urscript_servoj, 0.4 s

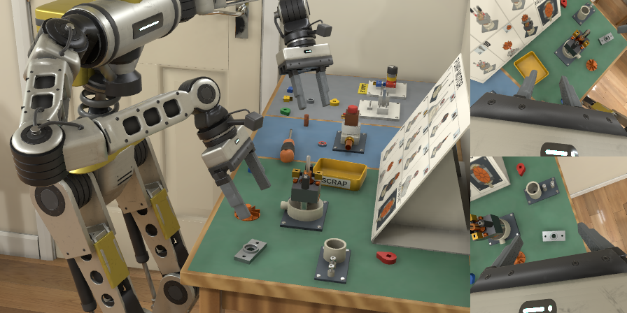R joints 55 59 -59 125 -128 82 54, 456 -217 117, 50 6 -87, 11 -99 0, 110. L joints 99 59 -97 126 -102 57 28, 438 133 179, 41 -38 -83, -68 -73 0, 46. Torso joints 425. Base. Camera 944 -1324 753, -39 82 -42, 90 43 1
servoj([0.9661, 1.0212, -1.0259, 2.1837, -2.2321, 1.4355, 0.9339]) # right
rq_move(0) # right
servoj([1.7212, 1.0314, -1.6929, 2.1925, -1.7729, 0.9920, 0.4898]) # left
rq_move(149) # left
set_torso([0.425])
set_base([0.000, 0.000, 0.0000])

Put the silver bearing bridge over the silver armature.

servoj([0.9161, 0.9727, -1.1015, 2.1271, -2.3633, 1.4465, 1.0991]) # right
servoj([1.7408, 1.1202, -1.6832, 2.2624, -1.8150, 1.0620, 0.6264]) # left
set_torso([0.426])
